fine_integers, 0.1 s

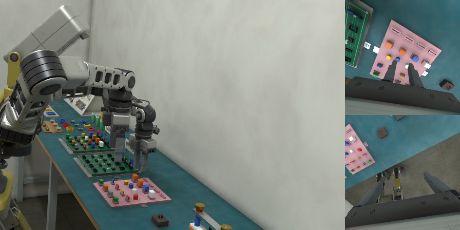R 321 -243 284, 0 0 -100, 0 -100 0, 110. L 477 98 99, -1 0 -100, 49 -87 0, 31. Base. Camera 133 -1406 695, 28 93 -24, 96 -26 12
32132,-24284,28351,-31410,0,-8,11000,47655,9789,9870,-30387,-7906,86,3058,0,0,0

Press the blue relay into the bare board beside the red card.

32149,-24285,28346,-31403,-1,-4,11000,49705,6554,7479,-31111,-4148,76,3058,-13,-2,-1
